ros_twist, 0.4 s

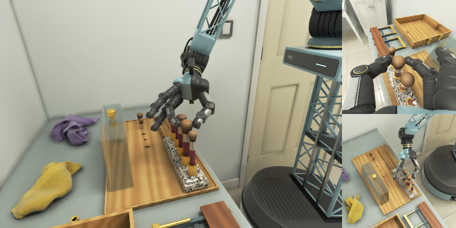R 668 373 176, 17 87 -46, 98 -19 0, 28, tips 0 -28 175, 30 95 176, 0 23 178, -30 95 176. Base. Camera 697 876 417, 2 -92 -40, -100 -1 -4

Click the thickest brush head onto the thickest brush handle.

twist: {linear: {x: -0.001, y: -0.001, z: 0.008}, angular: {x: 0.00, y: 0.00, z: 0.00}}
gripper: {position: 0.015}
thumb: {thumb_x: 0.000, thumb_y: -0.037, thumb_z: 0.012}
index: {index_x: 0.000, index_y: 0.000, index_z: 0.000}
middle: {middle_x: 0.000, middle_y: 0.059, middle_z: 0.025}
ring: {ring_x: 0.000, ring_y: 0.000, ring_z: 0.000}
cmd_vel: {linear: {x: 0.000, y: 0.000}, angular: {z: 0.000}}
